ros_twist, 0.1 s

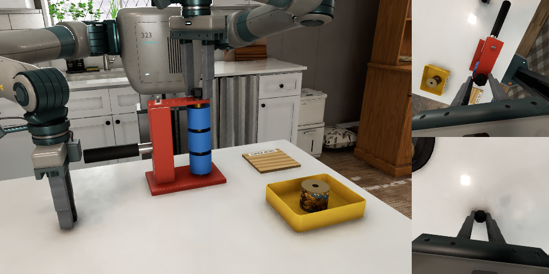R 689 -266 17, 0 0 -100, -100 -4 0, 32. L 560 34 223, 0 0 -100, -82 -58 0, 46. Base. Camera 1287 -101 388, -92 19 -35, 21 98 -2

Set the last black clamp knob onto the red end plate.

right_twist: {linear: {x: 0.000, y: 0.000, z: 0.000}, angular: {x: 0.00, y: 0.00, z: 0.00}}
right_gripper: {position: 0.022}
left_twist: {linear: {x: -0.004, y: 0.003, z: 0.009}, angular: {x: 0.00, y: 0.00, z: 2.00}}
left_gripper: {position: 0.046}
cmd_vel: {linear: {x: 0.000, y: 0.000}, angular: {z: 0.00}}
